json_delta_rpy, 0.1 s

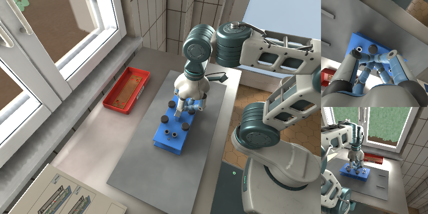R 466 -1 1050, 0 0 -100, 24 97 0, 3, tips 0 -11 154, 10 0 153, 0 10 154, -10 0 153. Base. Camera 380 379 1570, 27 -52 -81, -89 -45 -2

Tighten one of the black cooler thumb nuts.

{"arm": {"position": {"x": -2.4, "y": -2.4, "z": 0.0}, "rotation": {"roll": 0.0, "pitch": 0.0, "yaw": 12.4}, "grip": 0.11}}
